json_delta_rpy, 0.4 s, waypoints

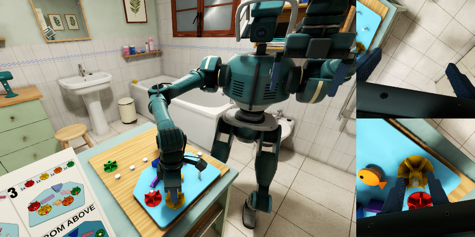R 579 -172 63, 0 -1 -100, 89 46 0, 37. L 403 109 383, 0 0 -100, 0 100 0, 110. Base. Camera 885 11 527, -78 -40 -48, -43 90 -5

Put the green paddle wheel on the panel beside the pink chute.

{"right": {"position": {"x": -6.7, "y": -58.8, "z": 30.3}, "rotation": {"roll": -0.1, "pitch": 0.1, "yaw": 0.8}}, "left": {"position": {"x": -0.4, "y": -0.1, "z": 0.3}}, "base": {"forward": -0.4, "left": -0.1, "turn_left": 0.0}}
